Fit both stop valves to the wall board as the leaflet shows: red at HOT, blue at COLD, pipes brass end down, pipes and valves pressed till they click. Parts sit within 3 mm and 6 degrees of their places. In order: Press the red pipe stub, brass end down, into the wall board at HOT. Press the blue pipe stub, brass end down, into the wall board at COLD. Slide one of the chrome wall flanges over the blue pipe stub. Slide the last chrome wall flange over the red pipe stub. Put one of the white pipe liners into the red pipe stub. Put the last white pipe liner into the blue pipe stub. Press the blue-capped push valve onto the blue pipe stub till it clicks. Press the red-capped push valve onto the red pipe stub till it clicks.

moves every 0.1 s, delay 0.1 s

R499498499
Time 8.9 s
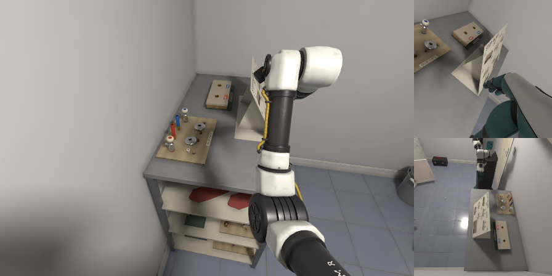C542 R551588371500600500507500600096t515488623i521606624m504606625r487607622l472604602e534598298 E504541

E491498
E468492
E435484
E400475
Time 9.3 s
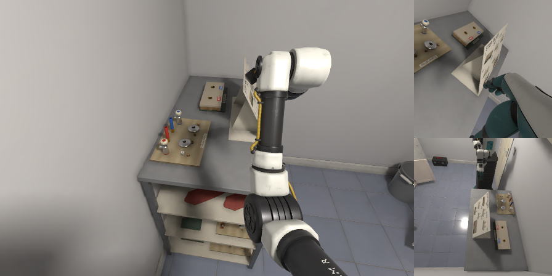C541 R542588374500600500501500600096t515488623i521606624m504606625r487607622l472604602e530598300 E500540

E373468
E358464
E357464
E370468
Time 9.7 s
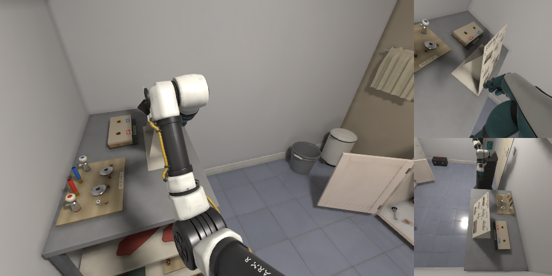C533 R464591375500600500451500587096t515488623i521606624m504606625r487607622l472604602e490601305 E471532

E397474
E434483
hold
hold
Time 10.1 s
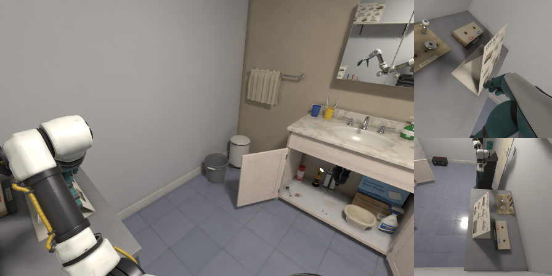C527 R407594347500600500420500560096t515488623i521606624m504606625r487607622l472604602e459604293 E447526

hold
hold
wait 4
R501499500501500500500
R503499503
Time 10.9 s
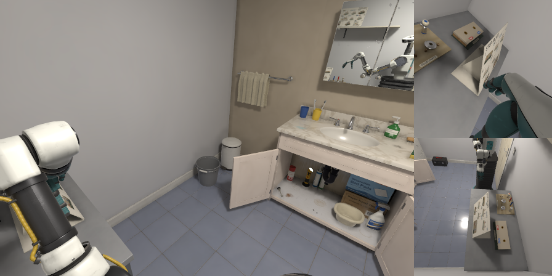C527 R404594344500600500418500558096t515488623i521606624m504606625r487607622l472604602e457604292 E445526

R505500507502499500500
R506500510503499500500
R507501513504498499500
R509501515504498499500
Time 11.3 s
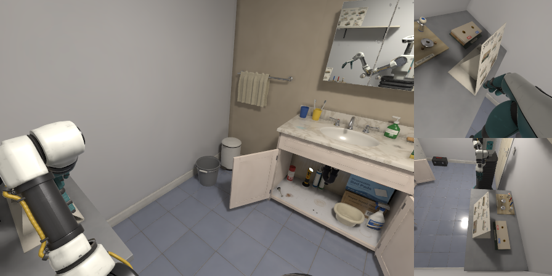C527 R405595348500600503418499557096t515488623i521606624m504606625r487607622l472604602e459605294 E445526

R511501518505498499500
R513501521506498499500
R515501524506497499500
R517501526507497499500
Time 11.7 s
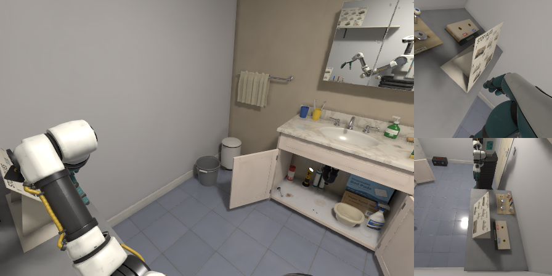C527 R409596356502600509416496554096t515488623i521606624m504606625r487607622l472604602e462606299 E445526

R520499529508497498500
R522499531509496498500
R524498532510496497500
R526497533510496497500
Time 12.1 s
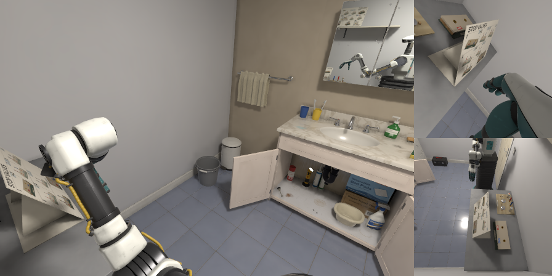C527 R417596368503598520413493549096t515488623i521606624m504606625r487607622l472604602e469608307 E445526

R529495534511495497500
R531493536512495496500
R533492536512494495500
R535490535513494495500
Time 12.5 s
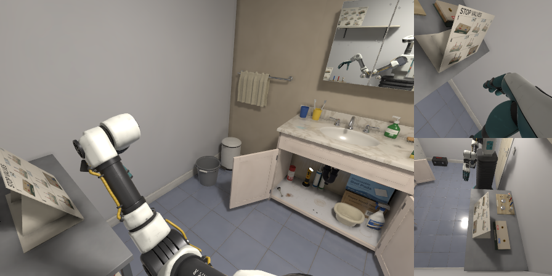C527 R428595383507594534410491543096t515488623i521606624m504606625r487607622l472604602e480609316 E445526

R537488535513494494500
R539484534514494494500
R541482534515494493500
R542479532515493492500
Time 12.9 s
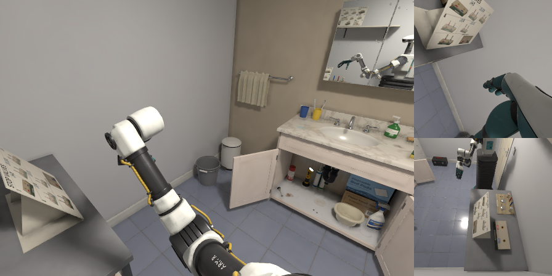C527 R443590397510586551406492533096t515488623i521606624m504606625r487607622l472604602e493608326 E445526

R542476530515493491500
R542472527516492490500
R542470525516492489500
R542467522516492489500
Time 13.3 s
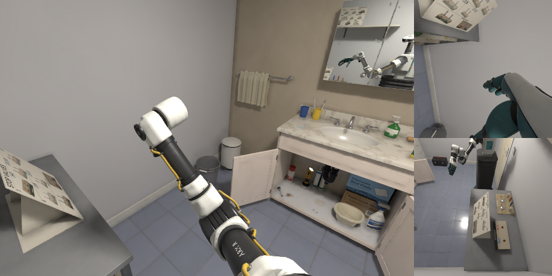C527 R459581410514572568403498522096t515488623i521606624m504606625r487607622l472604602e510603334 E445526

R541465519516492488500
R540461516517492487500
R538459514517491486500
R535457511518491486500
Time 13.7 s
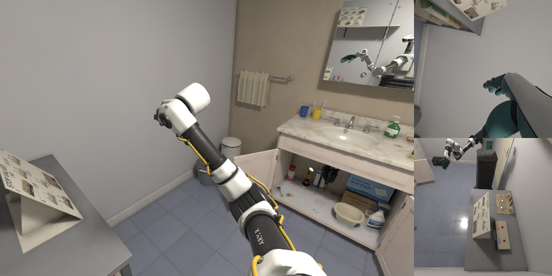C527 R475567419516553583401511513096t515488623i521606624m504606625r487607622l472604602e529594339 E445526

R532455510521491483500
R526453511526490480500
R516455513532489477500
R503459511536488475500
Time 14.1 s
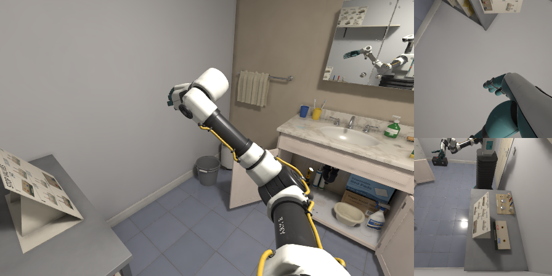C527 R486549424514522597405531506096t515488623i521606624m504606625r487607622l472604602e546581340 E445526

R490467507538488474500
R479474500538486474500e518484494
R470480493537484473500e517481494
R463486485536482471500e515481495
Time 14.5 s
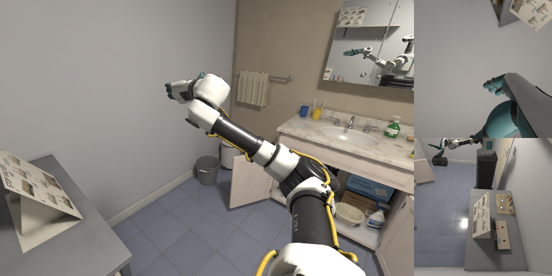C527 R482535426495471596419557514096t515488623i521606624m504606625r487607622l472604602e557573338 E445526

R459490478536481471500e509483495
R457495473536481470500
R458497470538480467500
R461498469541481464500
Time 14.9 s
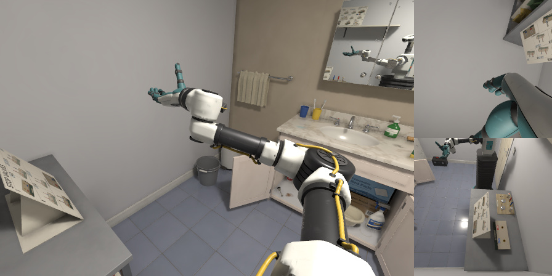C527 R465531417456440567441576529096t515488623i521606624m504606625r487607622l472604602e562565336 E445526

R465499471543482463500
R469502473543484461500e499464499
R473509476542485460500
R478510479540486460500
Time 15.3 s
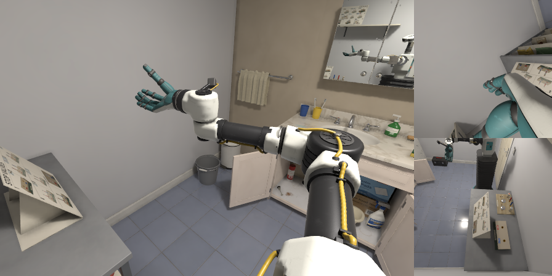C527 R451532404416449519470573562096t515488623i521606624m504606625r487607622l472604602e563554335 E445526

R483524482537486460500
R489530487534486460500
R494533491532486460500
R500535495529487461500
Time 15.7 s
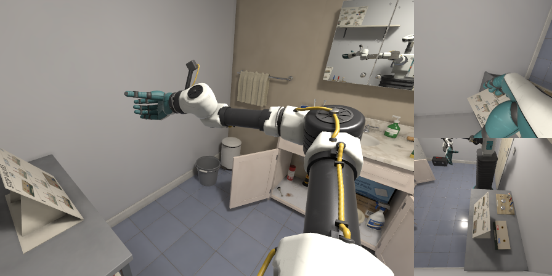C527 R444544397401498487487546588096t515488623i521606624m504606625r487607622l472604602e560541335 E445526

R506535498525487461500
R512534502522488462500
R516532505520489463500
R520529507518490465500
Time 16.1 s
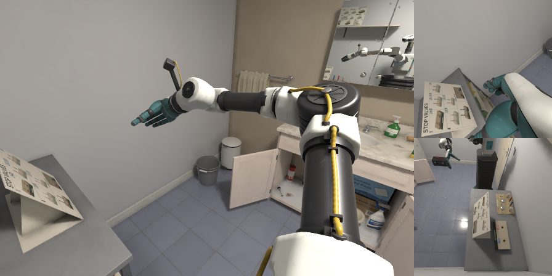C527 R447561397417552479488521597096t515488623i521606624m504606625r487607622l472604602e554531334 E445526

R523525509516491466500
R524520510514492469500
R525516510513493471500
R525511510511494473500
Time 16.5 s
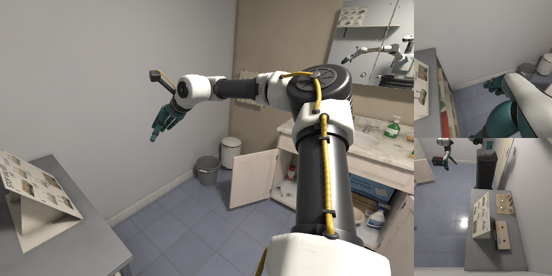C527 R458572401449585485482506598096t515488623i521606624m504606625r487607622l472604602e548523333 E445526

R524507510509495475500
R522505509507496478500
R520502508507497481500
R518500507506498483500
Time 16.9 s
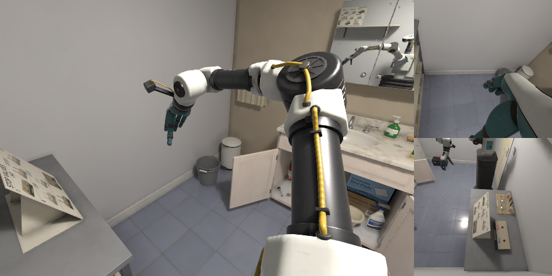C527 R468576406479598493477502597096t515488623i521606624m504606625r487607622l472604602e543519332 E445526

R515499506505498486500
R511498504503499489500
R508498502502499492500
R505498501502500495500
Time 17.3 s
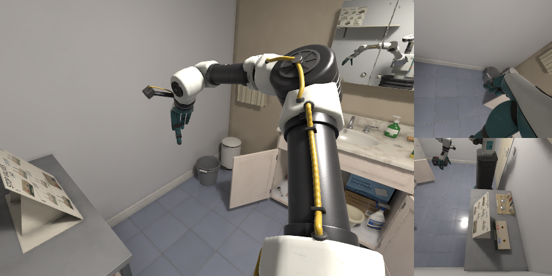C527 R474576409497600499475500597096t515488623i521606624m504606625r487607622l472604602e540516332 E445526

R503498499
R501498499
hold
hold
hold
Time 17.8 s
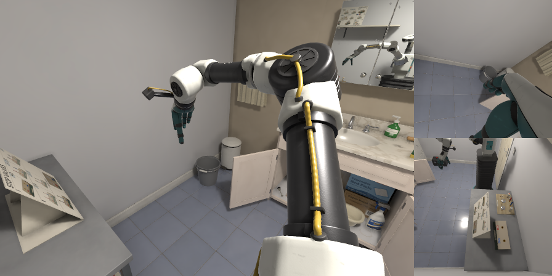C527 R475576410500600500475500597096t515488623i521606624m504606625r487607622l472604602e539516332 E445526

hold
hold
R500497497
R500496496
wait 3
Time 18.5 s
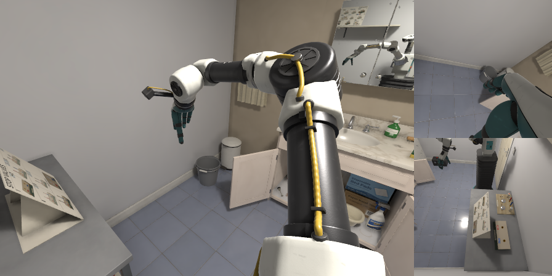C527 R475576409500600500475500597096t515488623i521606624m504606625r487607622l472604602e540516331 E445526

hold
Rr500499500
Ri501500500m501500500r500482501l500495503
Ri502500500r501452490l503467506
Ri502500500m502500500r502439461l507440489
Rr502459450l507444459
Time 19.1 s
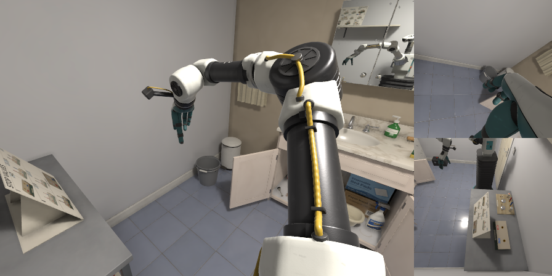C527 R475576409500600500475500597096t515488623i523605624m505606625r488568617l474580609e540516331 E445526

Rr501485463l502473455
Rr501498482l501496474
Rl500501491
Rt500504501i500494501m500495500r500500496l501501496
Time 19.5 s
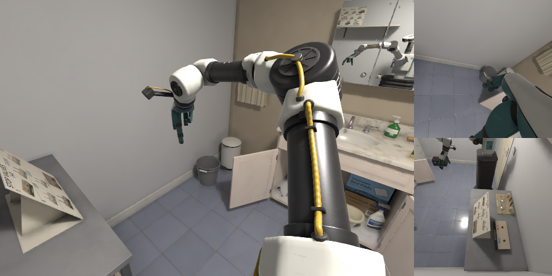C527 R475576409500600500475500597096t515488623i523606624m506606625r490540569l478538563e540516331 E445526

R500497498t500512501i500485501m500488500
R500495498t500512501i501486501m500488500
Rt500513500i501489500m500488500
Rt500512500i500489500m500488500
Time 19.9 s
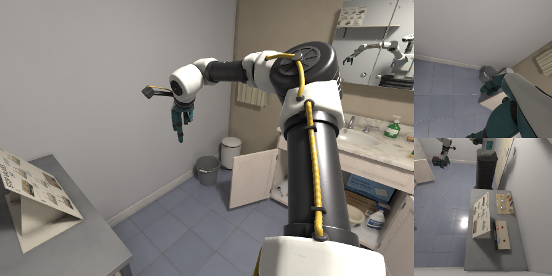C527 R475575409500600500475500597077t515500624i524591626m506594625r490540566l479539560e540515331 E445526

Rt500513500i500489500m500488500
Rt500513500i500489500m500488500
Rt500511500i500488500m500488500
Rt500510500i500492500m500488500
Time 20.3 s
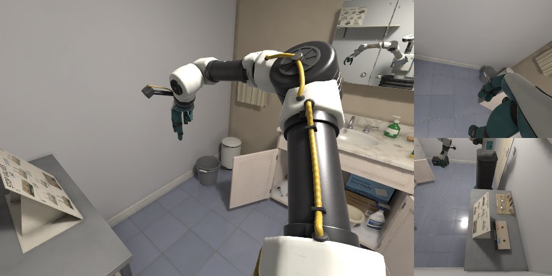C527 R475575409500600500475500597047t515516624i524577626m506579625r490540566l479539560e540515331 E445526

Rt500508500i500494500m500495500
Rt500503500i500497500m500495500
Rt500503500
Rt500507499i499495499m500495499r500500499l500500499 B500499502
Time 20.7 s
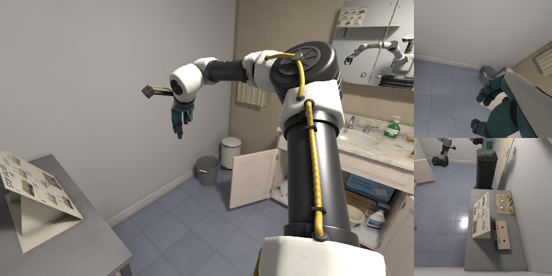C527 R475575409500600500475500597030t515524625i524569626m506569625r490540566l479539560e540515331 E445526

Rt500501500i500499500m500499500 B499497504
Rr501500500 B498494508
Rt500498500r500500501 B498491511
R501498499i500501500m500501500 B497489514
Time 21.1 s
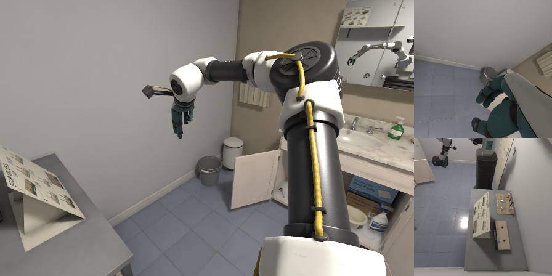C527 R476575409500600500475500597026t515526624i524567626m506567625r490540566l479539559e540515331 E445526

B497487517
B496485520
B496482523
B495480526
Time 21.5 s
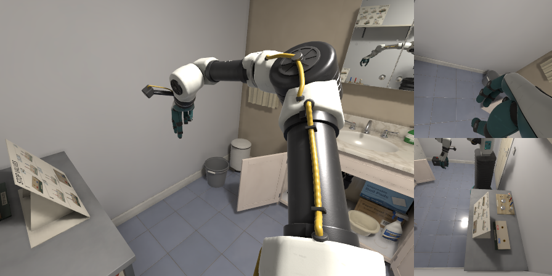C527 R475575409500600500475500597027t515526624i524568626m506568625r490540566l479539559e540515330 E445526

B495478528
B494476531
B494474534
B493471537
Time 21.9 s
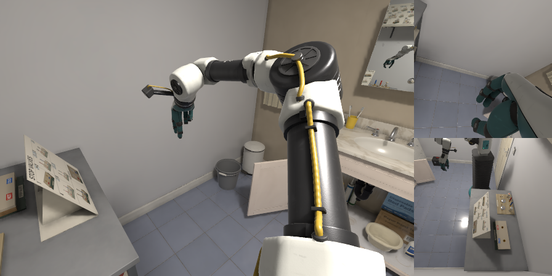C527 R475575409500600500475500597027t515526624i524568626m506568625r490540566l479539559e540515330 E445526

B493470539
B493468541
B493466544
B492464546
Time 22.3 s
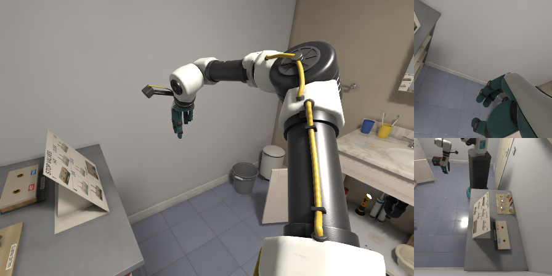C527 R475575409500600500475500597027t515526624i524568626m506568625r490540566l479539559e540515330 E445526

B491462549
B491461550
B491460552
B491459553
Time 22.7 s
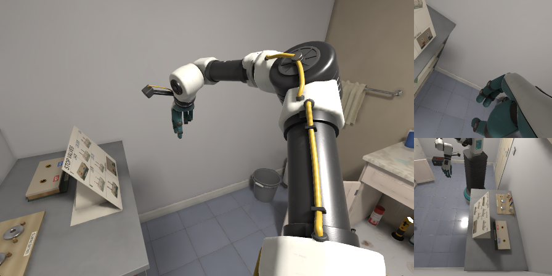C527 R475575409500600500475500597027t515526624i524568626m506568625r490540566l479539559e540515329 E445526

B491457555
B491456556
B491455558
B490454559
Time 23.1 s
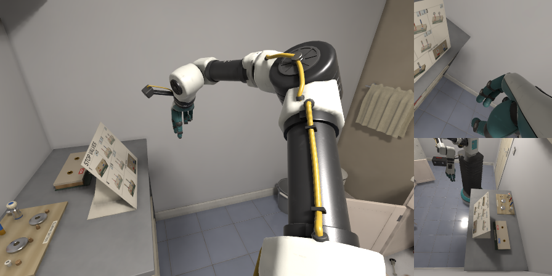C527 R475575409500600500475500597027t515526624i524568626m506568625r490540566l479539559e540515329 E445526

B490454559
B490453561
B491452561
B490452562
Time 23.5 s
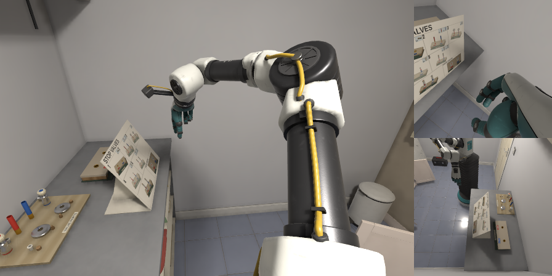C527 R475575409500600500475500597027t515526624i524568626m506568625r490540566l479539559e540515329 E445526

B490452562
B490451563
B490452562
B490452562
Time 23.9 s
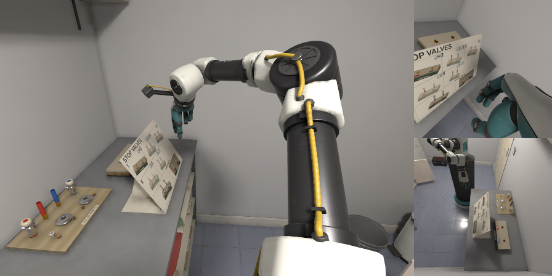C527 R475575409500600500475500597027t515526624i524568626m506568625r490540566l479539559e540515329 E445526

B490453561
B490452561
B490453560
B491454559
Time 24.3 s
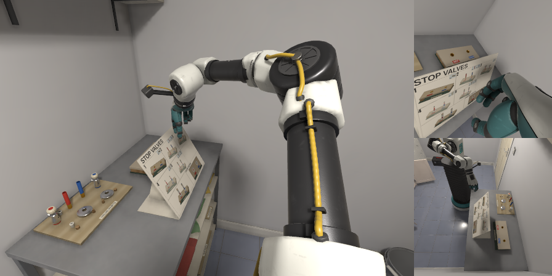C527 R475575409500600500475500597027t515526624i524568626m506568625r490540566l479539559e540515329 E445526

B491455558
B490455558
B490457556
B491457555
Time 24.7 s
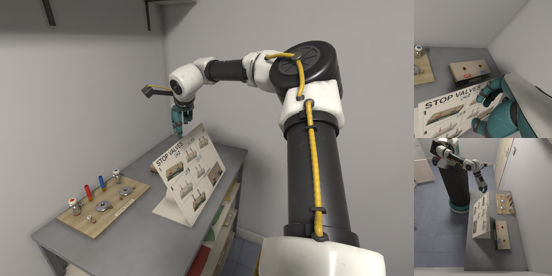C527 R475575409500600500475500597027t515526624i524568626m506568625r490540566l479539559e540515329 E445526

B492458553
B492460552
B492462550
B491462549
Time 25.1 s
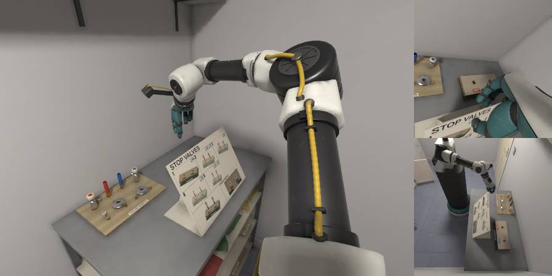C527 R475575409500600500475500597027t515526624i524568626m506568625r490540566l479539559e540515329 E445526

B492464546
B492466544
B493469541
B493470539
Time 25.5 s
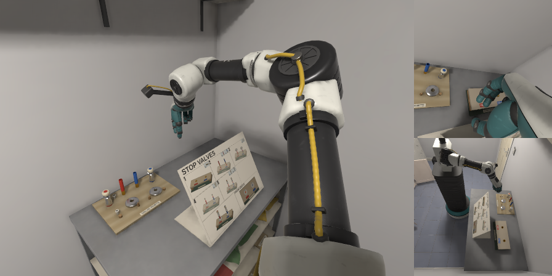C527 R475575409500600500475500597027t515526624i524568626m506568625r490540566l479539559e539515329 E445526

B493471537
B494474533
B494476531
B495478529
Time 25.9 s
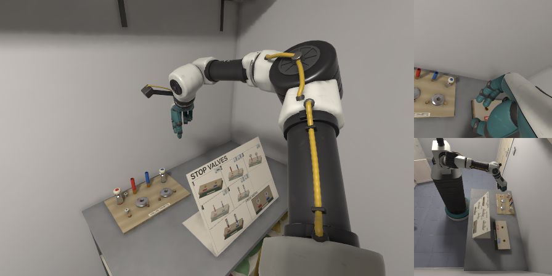C527 R475575409500600500475500597027t515526624i524568626m506568625r490540566l479539559e539515330 E445526

B495480526
B496482523
B496485520
B497487517
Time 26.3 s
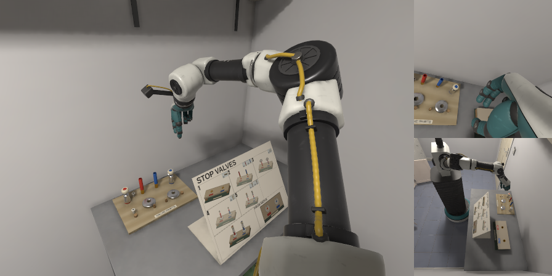C527 R475575409500600500475500597027t515526624i524568626m506568625r490540566l479539559e539515330 E445526

B497489514
B498491511
B498494508
B499497504
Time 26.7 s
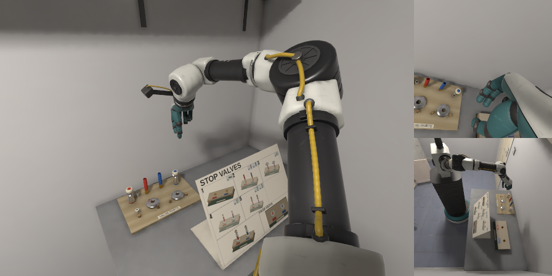C527 R475575409500600500475500597027t515526624i524568626m506568625r490540566l479539559e539515330 E445526

hold
B500499501
B500499502
B500498503
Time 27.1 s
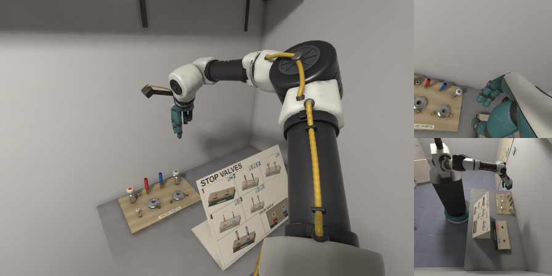C527 R475574409500600500475500597027t515526624i524568626m506568625r490540566l479539559e540515331 E445526

B499497504
B499495506
B498494507
B498494508
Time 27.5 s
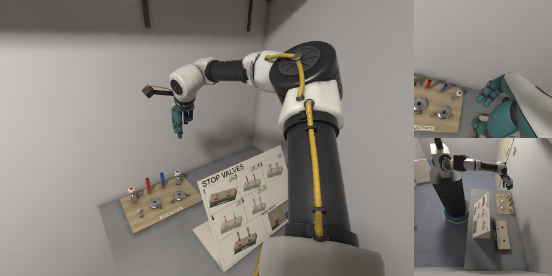C527 R475575409500600500475500597027t515526624i524568626m506568625r490540566l479539559e540515331 E445526

B498494508
B499493510
B498492511
B498491512
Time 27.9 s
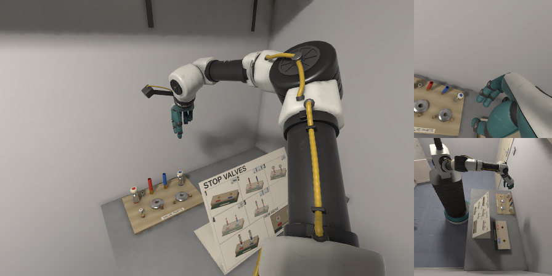C527 R475575409500600500475500597027t515526624i524568626m506568625r490540566l479539559e540515331 E445526

B497490512
B497490512
B497490513
B498490514
